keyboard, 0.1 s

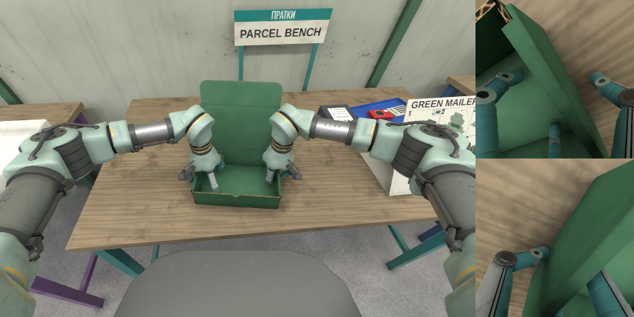R 120 573 424, -3 100 0, -100 -3 7, 3, tips 0 -17 144, 6 3 145, -4 3 145. L -95 572 416, 5 100 -1, -100 5 7, 107, tips 0 63 147, 54 -26 148, -53 -31 147. Base. Head 0 48. Camera 590, 0 75 67, 100 0 0

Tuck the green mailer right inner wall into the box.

R> z6 thumb 0 -2 1 index 0 0 1 middle -1 1 1 L> a1 r12 x1 thumb 0 -2 0 index -5 -1 -1 middle 2 0 0
